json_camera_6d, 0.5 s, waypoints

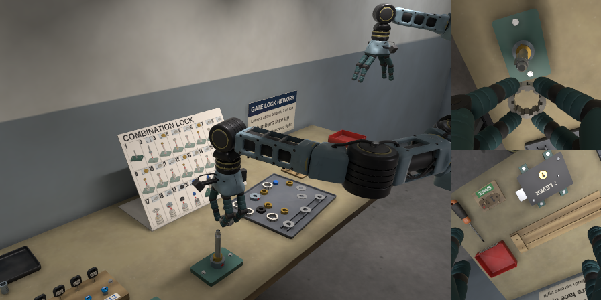R 546 -270 1382, -2 92 39, -95 10 -28, 112, tips 19 -66 131, 19 66 131, -19 66 131, -19 -66 131. L 5 167 929, -1 92 40, -49 -35 80, 12, tips 19 14 130, 19 -14 130, -19 -12 130, -19 14 130. Base. Camera 660, 2 -92 -39
{"right": {"position": [0.546, -0.270, 1.382], "rotation": [0.297, 0.379, -0.876, -0.955, 0.101, -0.280], "gripper": 0.112, "thumb": [0.019, -0.066, 0.131], "index": [0.019, 0.066, 0.131], "middle": [-0.019, 0.066, 0.131], "ring": [-0.019, -0.066, 0.131]}, "left": {"position": [0.005, 0.167, 0.929], "rotation": [-0.870, 0.189, -0.455, -0.492, -0.351, 0.797], "gripper": 0.012, "thumb": [0.019, 0.014, 0.130], "index": [0.019, -0.014, 0.130], "middle": [-0.019, -0.012, 0.130], "ring": [-0.019, 0.014, 0.130]}, "base": [0.000, 0.000, 0.000]}

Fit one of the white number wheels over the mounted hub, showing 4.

{"right": {"position": [0.546, -0.270, 1.382], "rotation": [0.297, 0.378, -0.877, -0.955, 0.101, -0.280], "gripper": 0.112, "thumb": [0.019, -0.066, 0.131], "index": [0.019, 0.066, 0.131], "middle": [-0.019, 0.066, 0.131], "ring": [-0.019, -0.066, 0.131]}, "left": {"position": [-0.003, 0.172, 0.920], "rotation": [-0.876, 0.176, -0.449, -0.482, -0.350, 0.803], "gripper": 0.000, "thumb": [0.019, 0.009, 0.128], "index": [0.019, -0.002, 0.125], "middle": [-0.018, -0.002, 0.126], "ring": [-0.018, 0.002, 0.125]}, "base": [0.000, 0.000, 0.000]}
